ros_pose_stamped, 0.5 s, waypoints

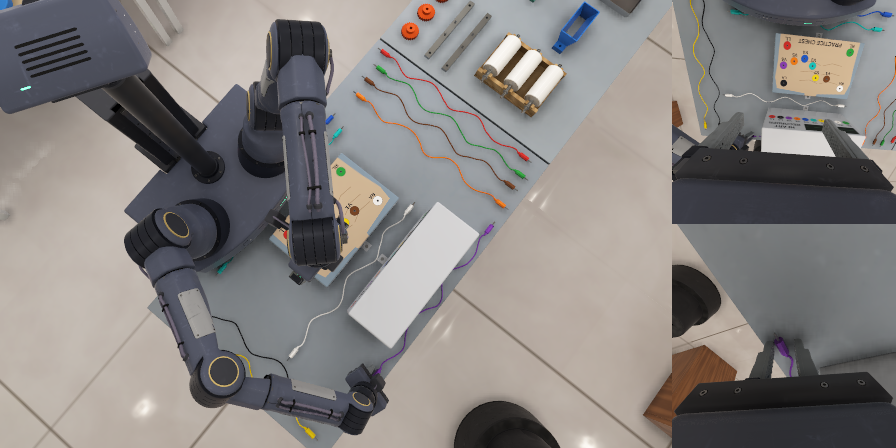R 663 -150 875, 9 33 -94, -96 27 0, 28. L 377 -4 1241, 0 0 -100, 0 100 0, 110. Base. Camera 453 -42 2131, -10 11 -99, 78 63 -1
right_pose: {position: {x: 0.6635, y: -0.1505, z: 0.8752}, orientation: {x: -0.597, y: 0.783, z: 0.105, w: 0.139}}
right_gripper: {position: 0.0276}
left_pose: {position: {x: 0.3772, y: -0.0044, z: 1.2406}, orientation: {x: 0.000, y: -1.000, z: -0.001, w: 0.001}}
left_gripper: {position: 0.1100}
base: {forward: 0.0000, left: 0.0000, turn_left: 0.000}

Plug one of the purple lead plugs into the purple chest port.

right_pose: {position: {x: 0.6639, y: -0.1504, z: 0.8751}, orientation: {x: -0.597, y: 0.783, z: 0.105, w: 0.139}}
right_gripper: {position: 0.0000}
left_pose: {position: {x: 0.3774, y: -0.0045, z: 1.2405}, orientation: {x: 0.000, y: -1.000, z: 0.000, w: 0.000}}
base: {forward: 0.0002, left: -0.0002, turn_left: 0.000}
